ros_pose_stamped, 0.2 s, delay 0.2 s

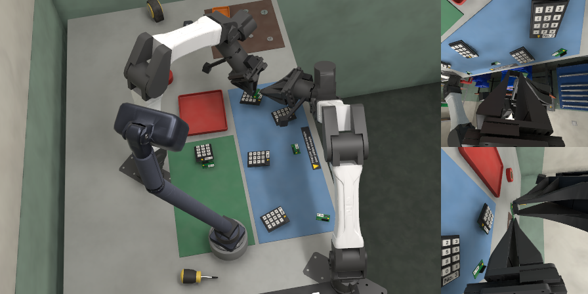R 414 137 95, -2 98 -19, -7 19 98, 1. L 397 169 103, 3 -60 -80, 100 -1 5, 17. Camera -444 -389 1316, 43 36 -83, 54 -84 -8
right_pose: {position: {x: 0.4135, y: 0.1370, z: 0.0948}, orientation: {x: -0.033, y: 0.771, z: 0.636, w: 0.016}}
right_gripper: {position: 0.0014}
left_pose: {position: {x: 0.3969, y: 0.1688, z: 0.1033}, orientation: {x: 0.681, y: 0.661, z: -0.208, w: 0.236}}
left_gripper: {position: 0.0174}

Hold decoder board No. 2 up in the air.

right_pose: {position: {x: 0.4135, y: 0.1370, z: 0.0945}, orientation: {x: -0.032, y: 0.771, z: 0.636, w: 0.015}}
right_gripper: {position: 0.0000}
left_pose: {position: {x: 0.3969, y: 0.1687, z: 0.1033}, orientation: {x: 0.681, y: 0.662, z: -0.208, w: 0.236}}
left_gripper: {position: 0.0331}
